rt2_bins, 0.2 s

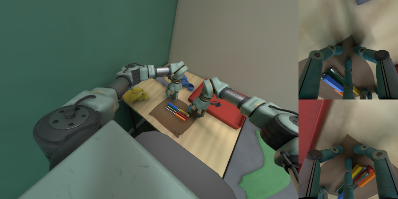R 556 44 17, 0 0 -100, -100 6 0, 27, tips 0 -21 147, 19 11 147, -19 11 147. L 582 236 18, 0 0 -100, 100 -6 0, 27, tips 0 22 147, 18 -11 147, -19 -11 147. Base. Camera 87 51 589, 49 41 -77, 64 -77 0

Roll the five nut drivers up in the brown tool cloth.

0 128 128 126 128 128 128 205 128 128 128 128 128 128 128 128 128 128 128 127 128 128 128 205 128 128 128 128 128 128 128 128 128 128 128 128
